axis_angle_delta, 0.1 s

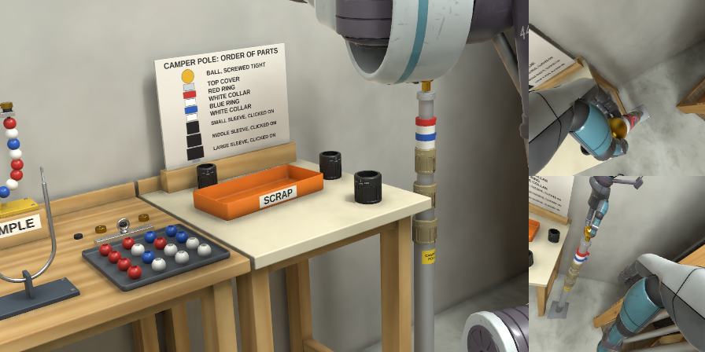R 540 -364 1166, 0 0 -100, 100 0 0, 119, tips 21 -14 152, 30 130 154, 6 130 155. L 801 -185 1110, -44 -25 -86, -76 -40 51, 43, tips 21 -26 153, 30 -88 154, 6 -90 154. Camera -815 522 1367, 95 -15 -29, -18 -98 -7

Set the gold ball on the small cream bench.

right position: 0.0 0.0 0.0; thumb: 0.0 0.0 0.0; index: 0.0 0.0 0.0
left position: 0.1 0.2 -0.1; rotation: 0.01 0.02 1.00 25.2; gripper: 2.7; thumb: 0.2 -1.8 -0.3; index: 0.0 0.9 -0.2; middle: 0.0 0.5 -0.1
